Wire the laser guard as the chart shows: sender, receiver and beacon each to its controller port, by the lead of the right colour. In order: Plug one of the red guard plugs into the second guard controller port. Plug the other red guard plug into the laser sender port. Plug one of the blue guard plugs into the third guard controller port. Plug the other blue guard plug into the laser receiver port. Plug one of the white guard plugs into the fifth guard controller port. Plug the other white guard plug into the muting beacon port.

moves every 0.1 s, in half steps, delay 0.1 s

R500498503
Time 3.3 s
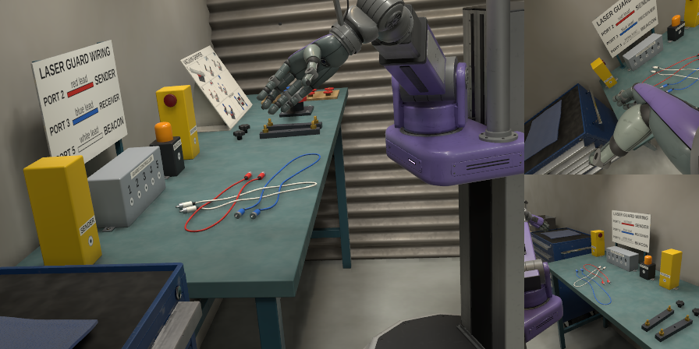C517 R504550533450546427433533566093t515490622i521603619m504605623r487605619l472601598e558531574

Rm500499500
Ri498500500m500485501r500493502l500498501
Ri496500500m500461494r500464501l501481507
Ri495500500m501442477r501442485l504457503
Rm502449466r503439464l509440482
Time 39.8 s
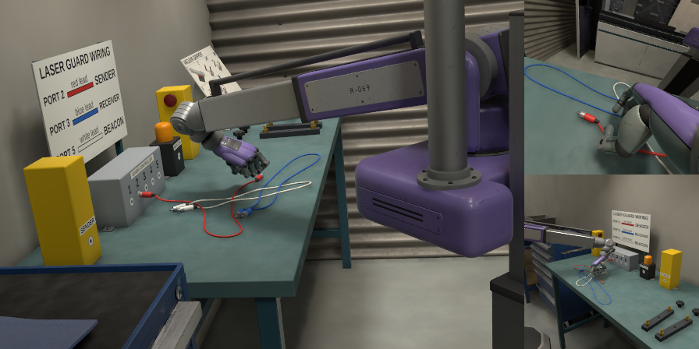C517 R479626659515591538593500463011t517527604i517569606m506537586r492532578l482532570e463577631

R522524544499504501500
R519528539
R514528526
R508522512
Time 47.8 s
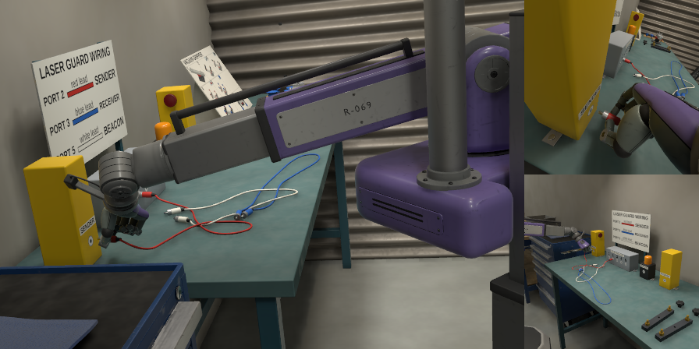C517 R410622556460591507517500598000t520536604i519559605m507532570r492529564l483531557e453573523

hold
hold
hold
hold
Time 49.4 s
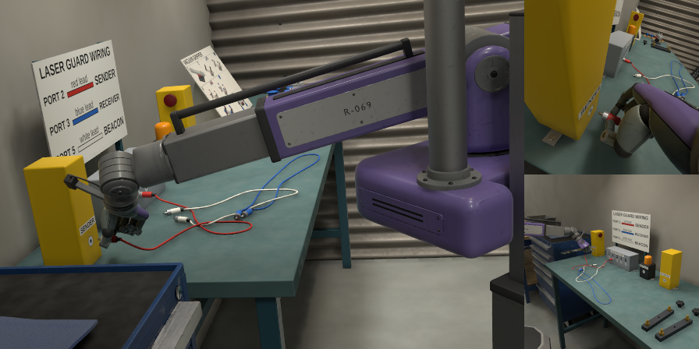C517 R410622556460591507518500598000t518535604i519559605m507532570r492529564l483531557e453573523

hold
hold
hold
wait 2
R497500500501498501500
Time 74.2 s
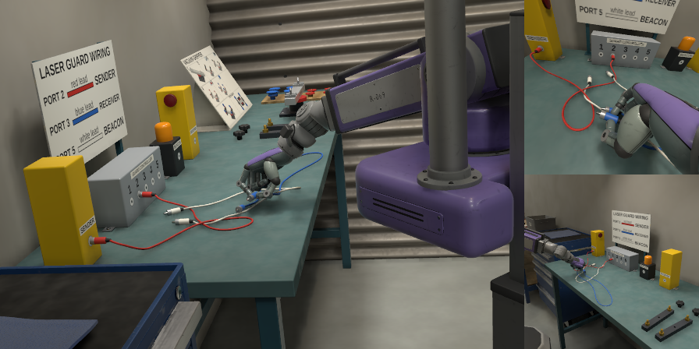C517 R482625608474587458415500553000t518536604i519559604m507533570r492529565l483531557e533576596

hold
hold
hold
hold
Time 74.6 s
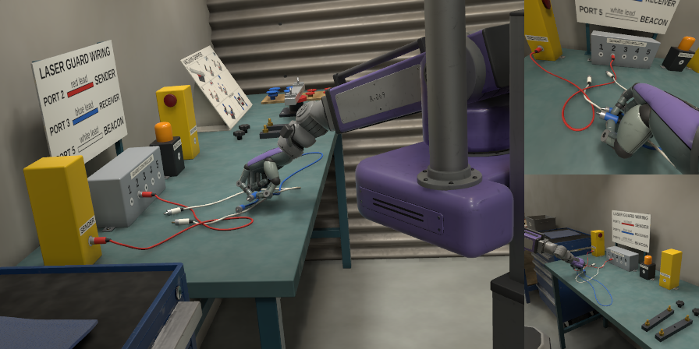C517 R482625608474587458415500553000t518536604i519559604m507533570r492529565l483531557e533576596

hold
hold
hold
hold
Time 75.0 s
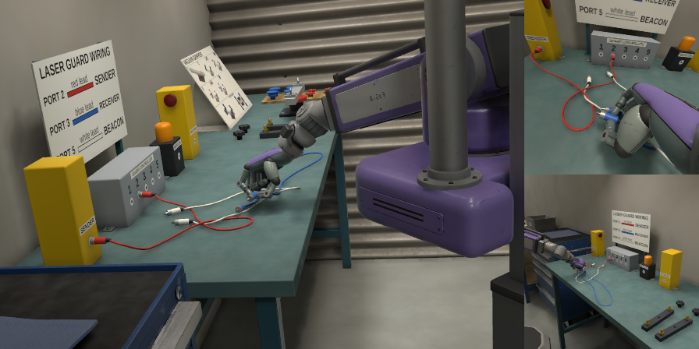C517 R482625608474587458415500553000t518536604i519559604m507533570r492529565l483531557e533576596

hold
R492490506499510499500
R478482515498522496500
R462472525497536495500
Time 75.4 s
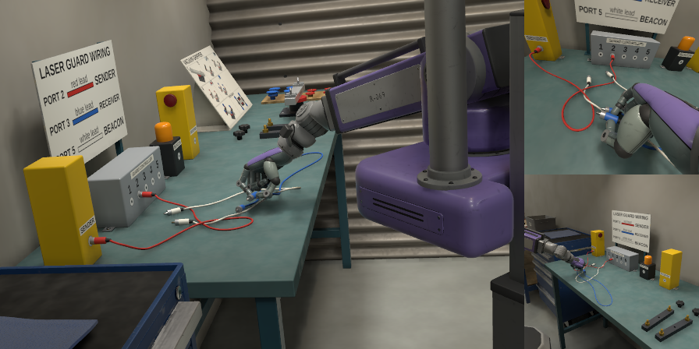C517 R481625608473587458416500555000t518536604i519559604m507533570r492529565l483531557e532575596

R451466531494546492500
R442462534492554490500t500505497i501493496r499500498
R435462536492558490500t500506497i501492496
R433468539492560490500t501507496i502491495
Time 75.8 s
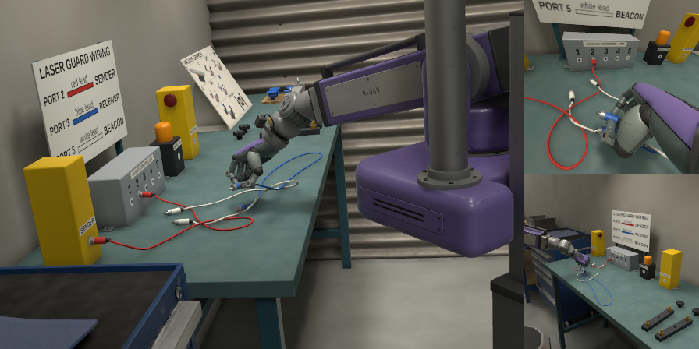C517 R472619614467587463435508576000t518536604i519559604m507533570r492529565l483531557e524569594

R430476539492560488500t501508495
R427486542491558486500t501509495i502490494
R423496544491558486500t501510494i502489493
R422510545491558484500
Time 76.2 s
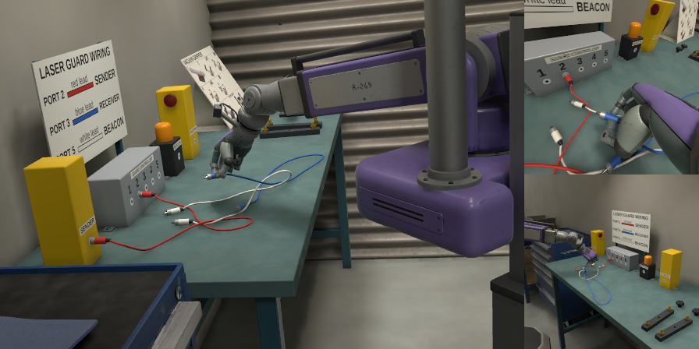C517 R458614622461588472470517594000t518536604i519559604m507533570r492529565l483531557e507563593

R419522545489556482500
R412528544488554484500
R411528539489548488500
R422524527494536492500
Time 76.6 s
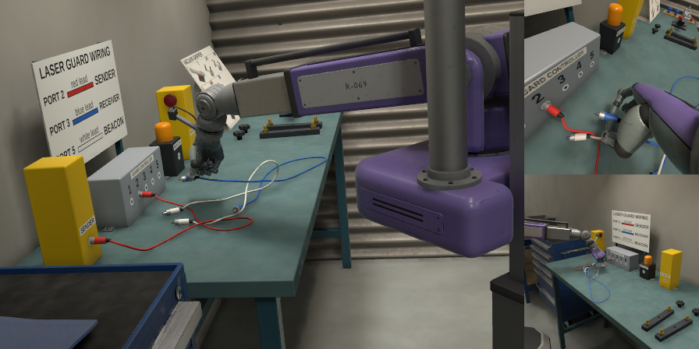C517 R442618631461590479509526596000t518536604i523558603m507533570r492529565l483531557e481564598

R439520517496526496500
R461512508499514499500
R479504505500508500500
R493500502t502509494i498492496l501500500
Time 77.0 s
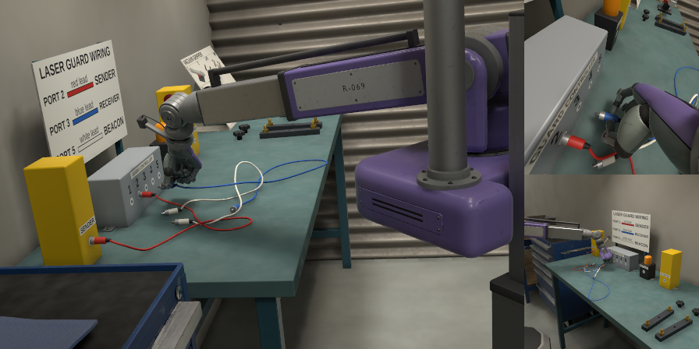C517 R428623635461591483528529591000t518536605i523558603m507533570r492529565l483531557e464567602

Rt502506496i497495498
R501498499t502505496i497496498
hold
Rt501504497i501495497
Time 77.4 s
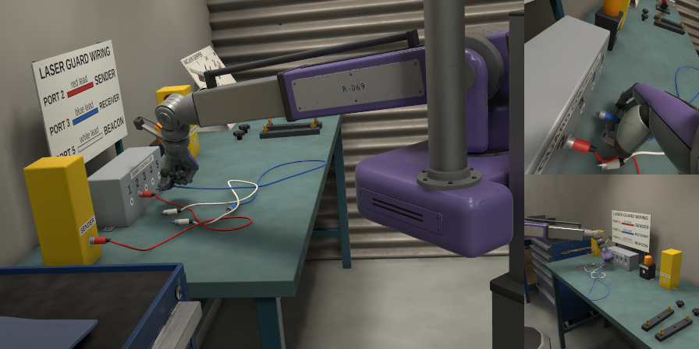C517 R427623635461591484530529591000t519536604i519559604m507533570r492529564l483531557e462567602

hold
hold
hold
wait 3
R499498499501492511500
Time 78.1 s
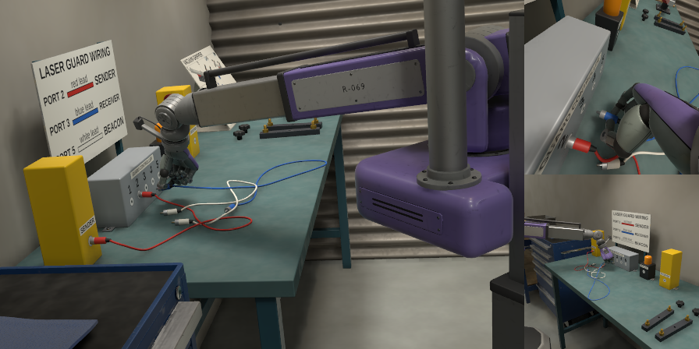C517 R427623635461591484530529591000t519536604i519560604m507533570r492529564l483531556e462567602

R494496500501486520500
R490496502501488517500i501494497
R488496505t500505497i501493496
R485498502t500504498i501494497
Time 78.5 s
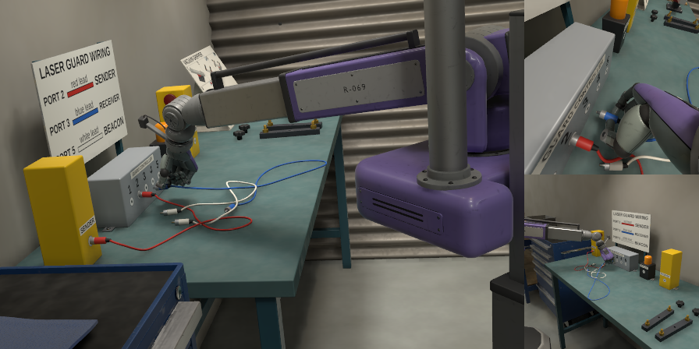C517 R425623636454587482520530593000t519536604i519560604m507533570r492529564l483531556e466568603

R485498502
R487498502
R490498502
R493498502t500504498
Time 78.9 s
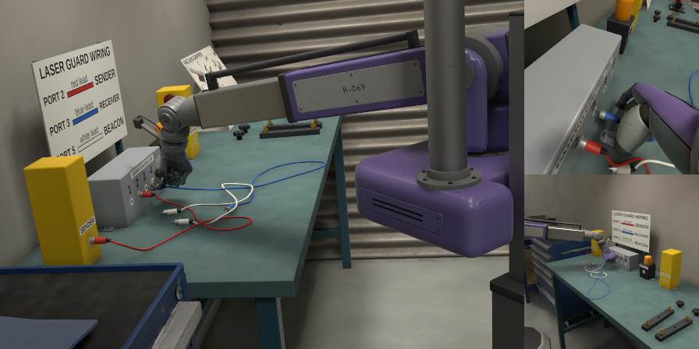C517 R422623636454587482520531593000t519536604i519559604m507533570r492529564l483531556e463568604

R494496500
R496496502
R496498502
R497498500t501505497i501493496
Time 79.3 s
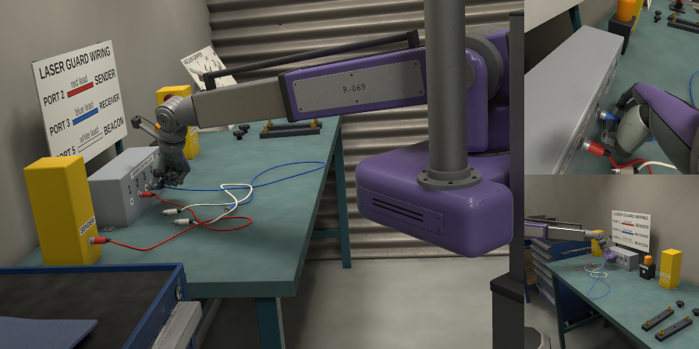C517 R421623637454587482521531593000t518536604i519559604m507533570r492529564l483531556e462568604

Rt502506497i502492495
Rt502507496i502491494
Rt502509495i502490494
Rt502510495i502489494
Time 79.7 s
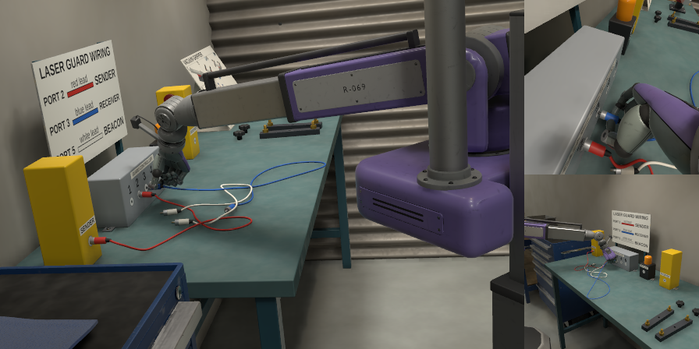C517 R420623636454587482521531593000t518536604i519559604m507533570r492529564l483531556e461568604

Ri502490494
hold
R497498500t503515491i503485490m500500501l500500501
Rt503518488i504483487
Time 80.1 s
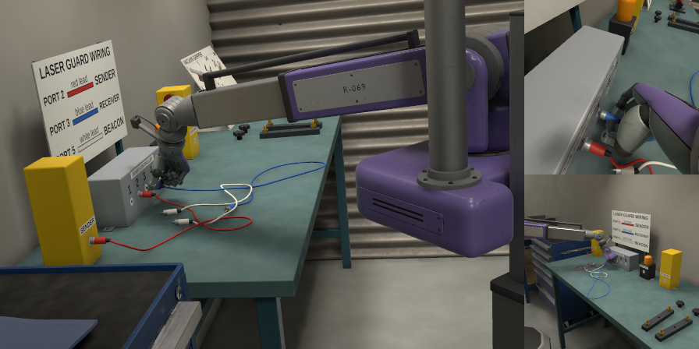C517 R420623636454587482520531593000t518536604i519559603m507533570r492529564l483531556e461568604

R494498500t503519488i504482487
R492498500m500500499
R490498502i504483488
R487498502
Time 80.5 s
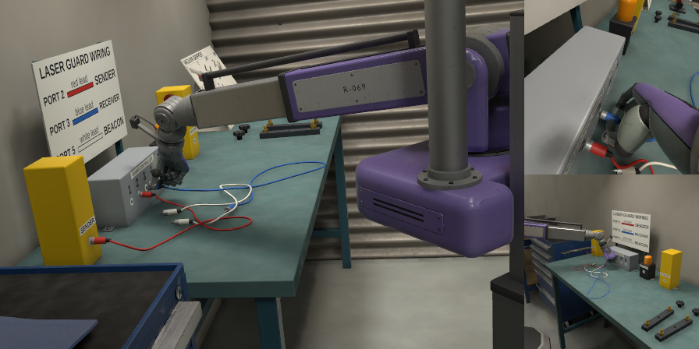C517 R420623637454587482521531593000t517536604i519558603m507532570r492529564l482531557e461568604

R487500502
R486500501t505520487i504483489
R486500501
R484500499
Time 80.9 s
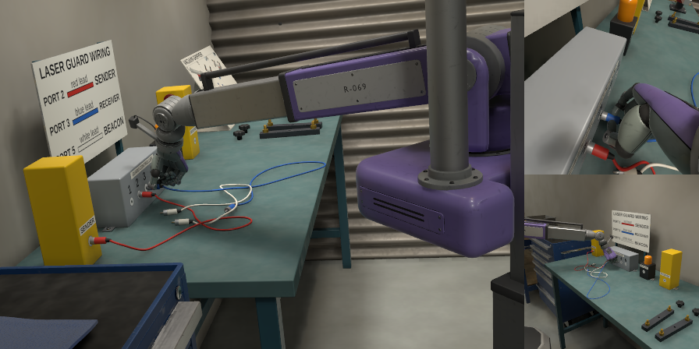C517 R419623637454587482521531593000t516536604i519557602m507532570r492529564l482531557e460568605

R487500499
R490498499
R493498499t506520485i503484490
R500498497
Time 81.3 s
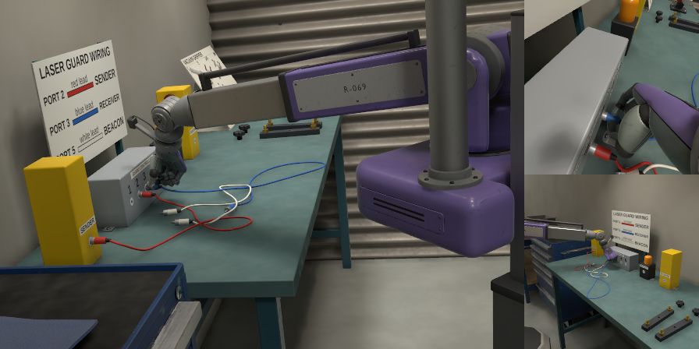C517 R418623637454587482521531593000t516536605i519557602m507532570r492529564l482531557e459568605

R503498497
hold
R500498497
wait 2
R504498496
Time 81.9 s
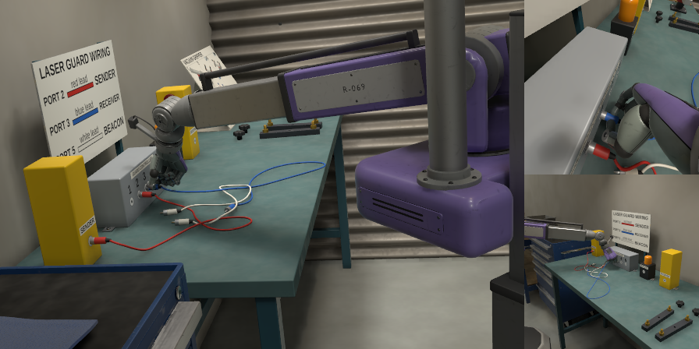C517 R419623637454587482521531593000t517537605i520557603m507532570r492529564l482531557e460568605

R508498497
R508498497
hold
hold
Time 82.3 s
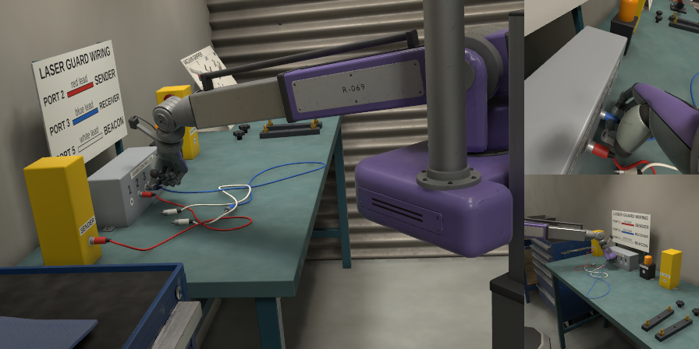C517 R419623637454587482520530593000t519536605i520557603m507532570r492529564l482531557e460568604

R503496500
Rt503521483i502484490
hold
hold
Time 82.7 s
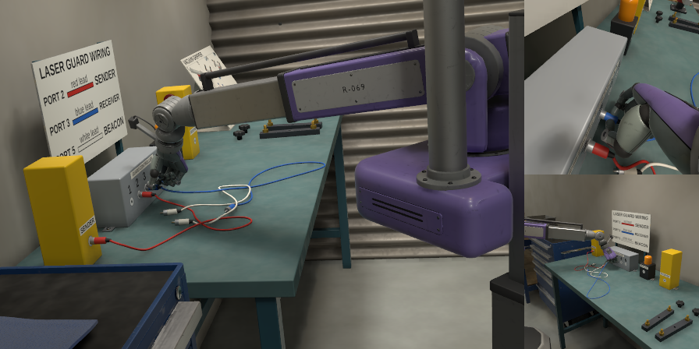C517 R419623637454587482520531593000t519536605i520557603m507532570r492529564l482531557e460568604

hold
R503498500
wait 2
Rt503516489i501488493r500500499l501500500
Rt501505497i500497498l501500500
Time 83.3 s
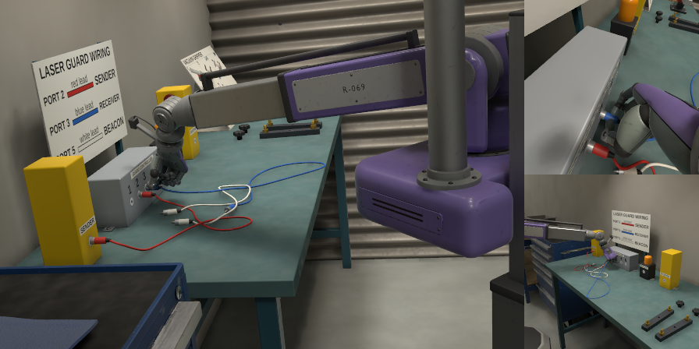C517 R419623637454587482520530593000t519537605i520558603m507532570r492529564l482531557e460568604

Rt500499500i499500500r499500500l500500501
Ri500501500r499500500l500500501
Rt500499499r500501500
Rt500499499i500501500r500500499
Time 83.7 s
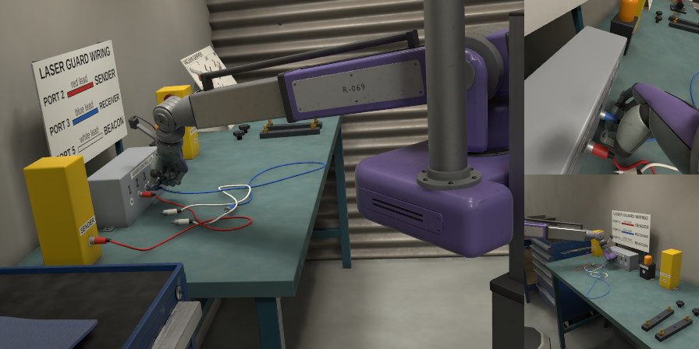C517 R419623637454587482520530593000t518535606i520560604m507532570r491529565l482530557e460568604

Rt500497499i499503500r500500499
Rt499493500i499507501m500501506r500500503l500500502
Ri498506501m500502509r500501506l500501505
Rt499498500m500502509l501500508
R503494500t500501499i499500500m499503509l500501509
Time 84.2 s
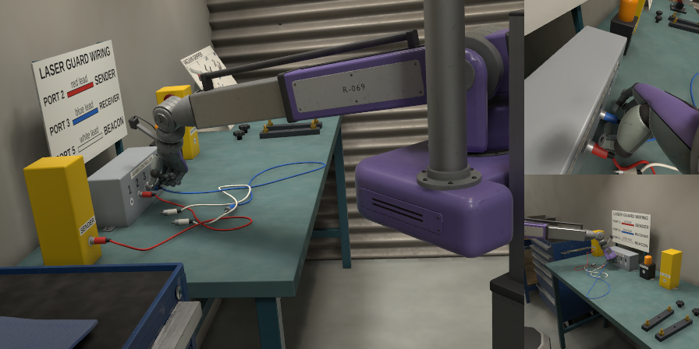C517 R419623637454587482520530593006t518529605i519566605m507533575r492529568l482531559e460568604

R510488501m499502507r500501503l500501505
R517478502t500498499i499502500m500501503r500501503
R527464500504500501500m500501503r500501503l501501502
R532450497508500500500r499501503l500501502
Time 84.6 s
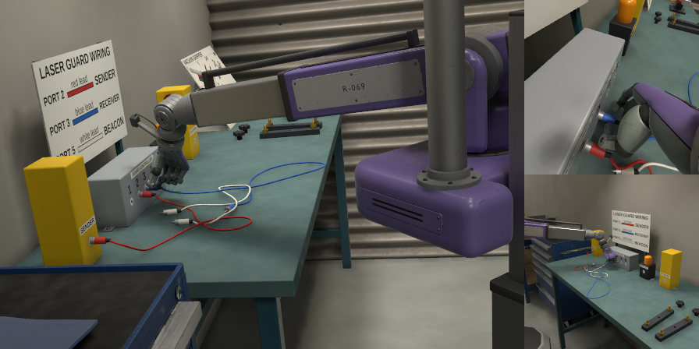C517 R420621637454587482520530593007t518529604i518566605m506536583r492531573l482531566e462567605

R539442489513500498500r499501503l500501502
R539444487514500496500m500500502l500501502
R533454487513500498500r500500502
R525468490510500498500
